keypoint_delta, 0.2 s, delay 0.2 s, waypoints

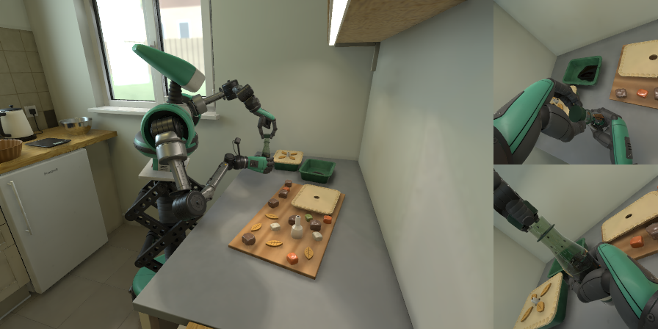R 119 427 1171, 62 17 77, 78 0 -62, 0, tips 15 42 121, 19 52 123, 4 48 122, -12 50 122, -28 62 109. L 94 300 1139, -1 100 1, -96 -1 -29, 22, tips 14 -27 124, 24 -64 125, 6 -64 125, -10 -42 56, -22 -42 51. Base. Camera 540, 0 36 93, 100 0 0

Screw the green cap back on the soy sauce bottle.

R500499500499502500499502500t503523490i500489495m500499498r500501500l501498500 L500500501514500503485500494t504469488i497519492m500511495r500501500l500500500 B500500500
